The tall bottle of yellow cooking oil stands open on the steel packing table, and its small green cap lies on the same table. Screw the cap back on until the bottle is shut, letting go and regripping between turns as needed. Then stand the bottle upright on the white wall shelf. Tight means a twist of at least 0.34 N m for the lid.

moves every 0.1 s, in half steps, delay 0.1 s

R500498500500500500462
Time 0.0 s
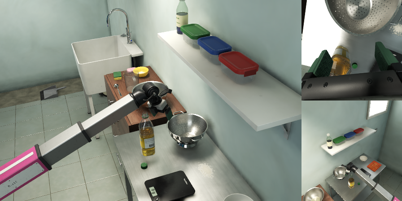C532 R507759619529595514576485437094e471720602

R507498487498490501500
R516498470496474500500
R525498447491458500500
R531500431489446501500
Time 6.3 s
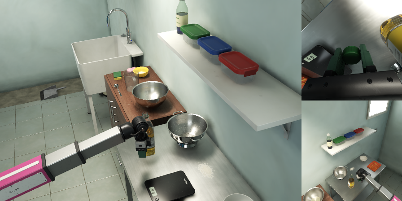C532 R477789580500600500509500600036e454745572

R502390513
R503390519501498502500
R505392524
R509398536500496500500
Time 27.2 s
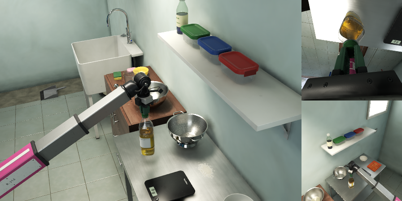C532 R483747613500600500564500423014e462707602

R500490500502498499500
R501486484514492493500
R501486462527488487500
R500494442538484481500
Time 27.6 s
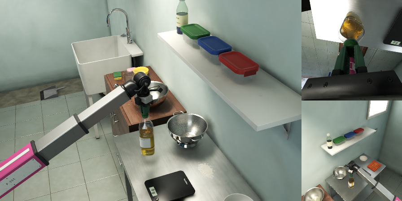C532 R483746611503600506566503425014e460706595

R500502437543480479540
R500514437545480478540
R501524444547480477540
R502538454547480477540
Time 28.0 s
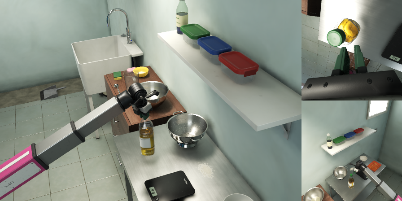C532 R483747600513594532575512435026e455710577

R503550465545480478540
R501560479545480478500
R501562488545480478500
R500564496545480478500
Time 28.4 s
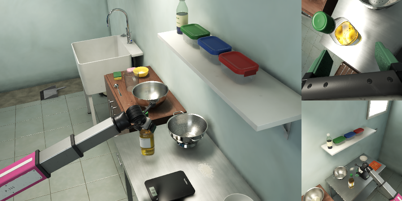C532 R483757593519576562586518452094e451727557

R501564502545480478500
R499564507545480478500
R499564512545480478500
R500562513545480478500
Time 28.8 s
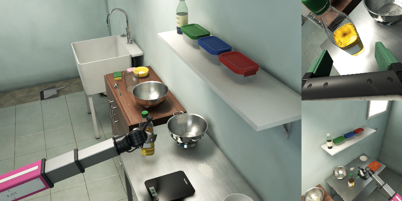C532 R483770593518549585594516470094e450750547

R500562513545480478500
R498558514541480480500
R498552514538482481500
R499542512531486482500
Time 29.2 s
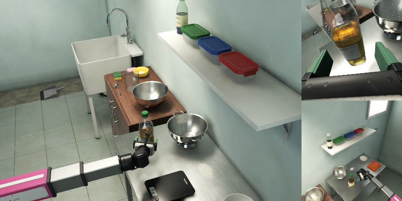C532 R483783596511519598599508488094e453775544

R500534509524488486500
R498518505514492493500
R499506503
hold
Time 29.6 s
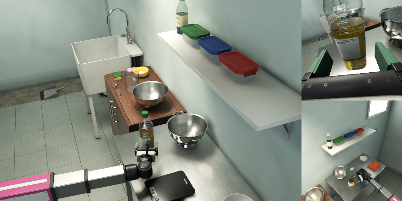C532 R483790598503500600600500497094e456789544

hold
hold
R500498522500502500500
R500498545
R500498563500502500500
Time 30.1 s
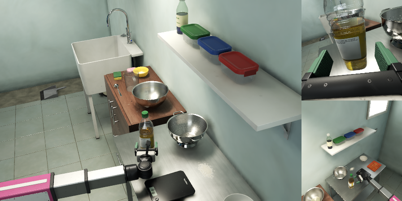C532 R482790599503500600600500497094e456789545

R503500564500502500500
R503500561
R503498552
R503498541
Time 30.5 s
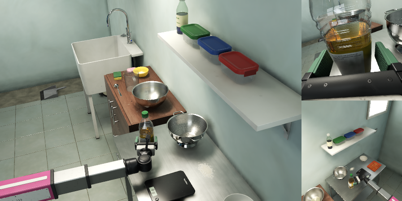C532 R482790612505500600600500495094e456790557

R502498530
hold
R500498504
R500498500
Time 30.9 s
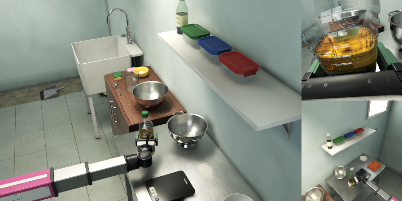C532 R483790618505500600600500495094e457789562

R500498500500500500460
R500498500500500500460
R500498500500500500460
R500498500500500500490
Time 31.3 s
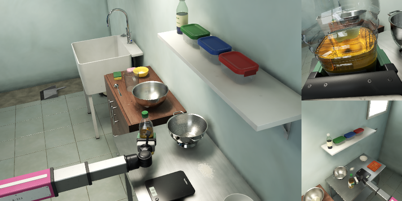C532 R483790618505500600600500495077e456789562

R500498500500500500490
R500498500500500500490
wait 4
R502476499
R503452496
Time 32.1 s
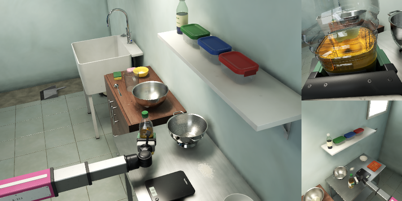C532 R483790618505500600600500495076e456789562

R503422492500502500500
R505404487500504500500
R512390479502508499500
R520384468502514499500
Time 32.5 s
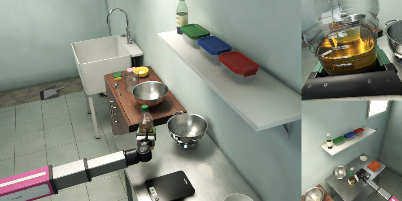C532 R483778617506501600600500494076e456778561

R525386456503518501500
R529390446501520502500
R533398437500520500500
R538404432502522499500
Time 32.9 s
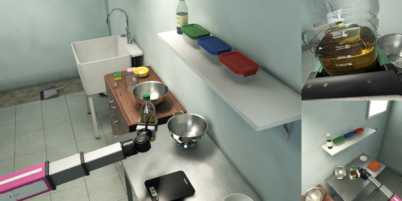C532 R489753607519501598598500481076e456754552

R541410426502524499500
R542412423502524499500
R543412421500524500500
R543414421500524500500
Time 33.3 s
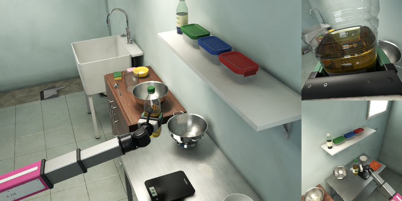C532 R496738594532500595595500468076e456743543

R543412421502524499500
R541414421502522499500
R541412421502522499500
R541414421500522500500
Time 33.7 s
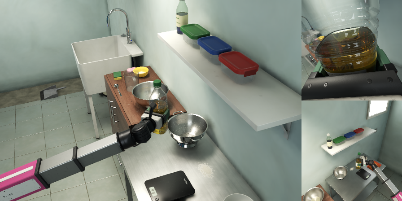C532 R506719576549500587587500451076e459724529

R543414421500524500500
R543414421502524499500
R543414421502524499500
R542412419502522499500
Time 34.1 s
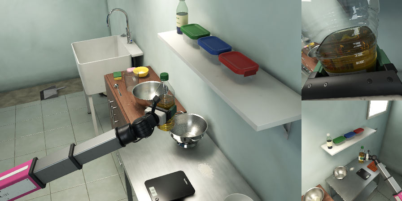C532 R514704562561500579579500439076e460713521

R540412420500522500500
R540412420500522500500
R541414421500522500500
R543414421502524499500
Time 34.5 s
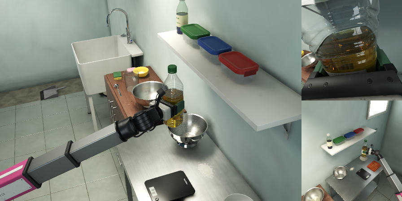C532 R522687545572500569569500428076e464697511

R541414421502522499500
R540412420502522499500
R540412420500522500500
R541414421500522500500
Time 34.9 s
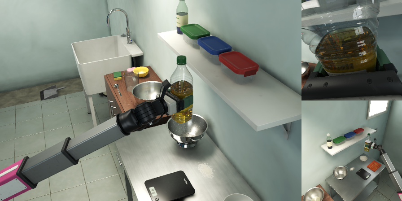C532 R531671528582500557557500418076e468682502

R540412420500522500500
R540414420500522500500
R539412420500522500500
R539414420500520500500
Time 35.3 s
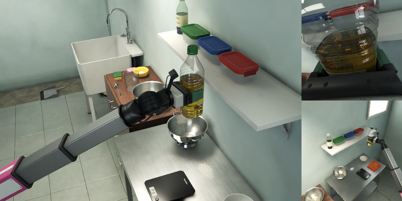C532 R539654512590500544544500410076e473666493

R540414422500516500500
R541412421501512497500
R551414428501508497500
R563422438500506500500
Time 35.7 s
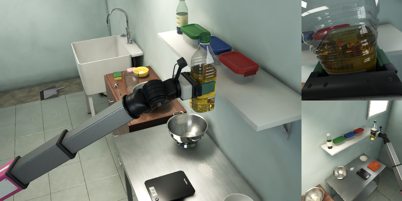C532 R547637495594500533533500406076e480650483

R582434453500504500500
R594448473
R600466495
R597482510
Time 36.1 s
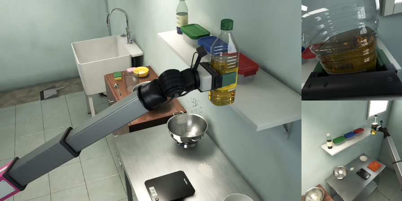C532 R563625485595500530530500405076e495637474

R587496522500498500500
R573502526
R558502523500498500500
R549500518500498500500
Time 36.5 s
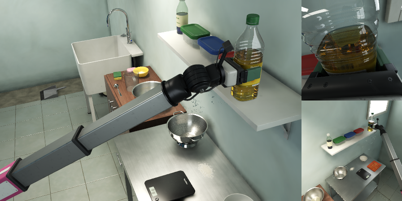C532 R581624488595500531531500405076e513636476

R538500514
R529498513
R515498508
hold
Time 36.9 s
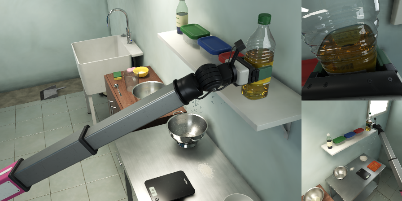C532 R590625491595500532532501405076e522636479

R497494504
hold
hold
hold
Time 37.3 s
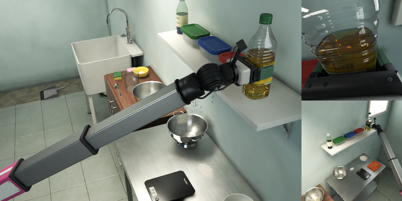C532 R591625491595500532532501405076e522636479

hold
R497494504
hold
hold
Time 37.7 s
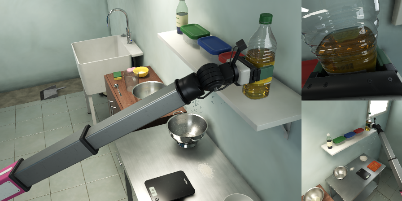C532 R591625492595500532532501405076e522636479

hold
R499508503
R499522503
R499526503
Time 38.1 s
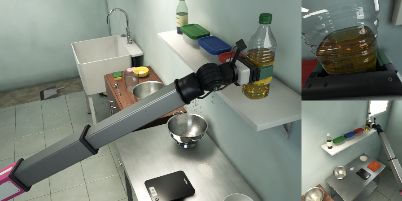C532 R590625492595500532532501405076e522637479

R498518501
R499508503
R499500503
hold
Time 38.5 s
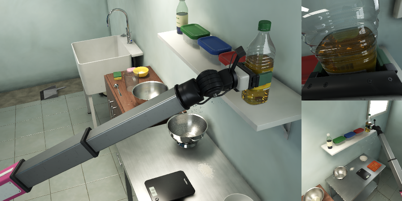C532 R590630492595500532532500405076e522642479

hold
R499500503
R499502503
hold
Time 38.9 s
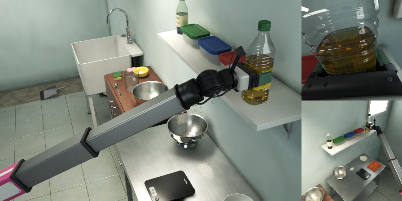C532 R590630492595500532532500405076e522642479

hold
R501506502501500502518
hold
hold
